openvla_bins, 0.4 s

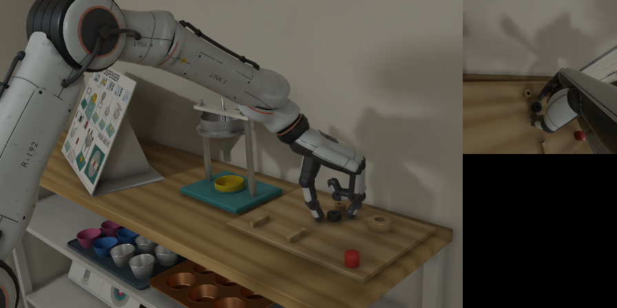R 210 115 1167, 8 94 33, 100 -8 1, 26, tips 21 34 176, 21 99 178, 9 62 105, -14 57 93, -30 56 85. Camera 539, -8 -94 -33

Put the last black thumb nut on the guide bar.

128 128 128 128 128 128 31 128 132 129 128 122 128 128 128 128 128 128 128 128 128 128
